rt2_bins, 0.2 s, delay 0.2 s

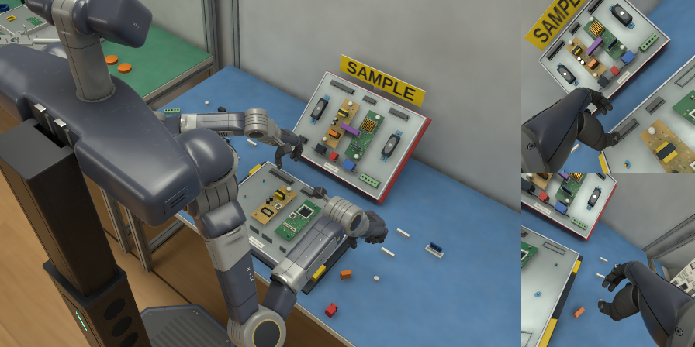R 417 -402 953, 0 0 -100, 98 -21 0, 25, tips 15 27 124, 24 67 125, 6 67 125, -10 40 66, -21 39 59. L 558 -53 905, 0 0 -100, -99 17 0, 44, tips 15 -18 124, 24 -76 125, 7 -76 125, -10 -40 66, -21 -39 59. Base. Camera -307 -677 1978, 52 44 -73, 65 -76 1

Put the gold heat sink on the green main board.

0 128 128 128 128 128 128 188 128 128 128 128 128 128 128 128 128 128 128 128 128 128 128 131 165 128 128 128 120 140 128 128 128 128 128 128 128 128 128 128 128 128 128 128 128 128 128 128
